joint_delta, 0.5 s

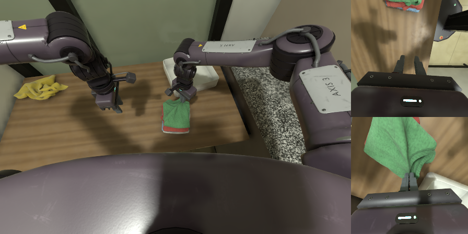R joints 86 11 -113 74 -66 3 19, 511 -36 111, 0 0 -100, 69 72 0, 2. L joints 115 54 -118 125 -75 7 74, 389 218 252, 0 0 -100, -100 -10 0, 26. Torso joints 814. Base. Head 0 64. Camera 118 2 723, 43 0 -90, 0 -100 0

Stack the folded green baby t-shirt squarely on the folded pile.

R489497495489509496494498 B500500500
